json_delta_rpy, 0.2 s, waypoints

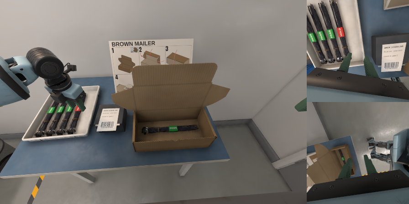R 284 -259 374, 0 0 -100, -100 0 0, 36. L 546 286 123, 6 3 -100, -35 -94 -5, 38. Base. Camera 193 -5 527, 66 -4 -75, -7 -100 0

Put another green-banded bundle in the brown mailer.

{"right": {"position": {"x": 0.1, "y": 0.1, "z": -0.4}, "rotation": {"roll": 0.0, "pitch": 0.1, "yaw": 0.0}}, "left": {"position": {"x": 26.6, "y": 42.7, "z": -7.6}, "rotation": {"roll": -0.9, "pitch": 0.8, "yaw": 8.5}}, "base": {"forward": -0.2, "left": 0.1, "turn_left": 0.0}}
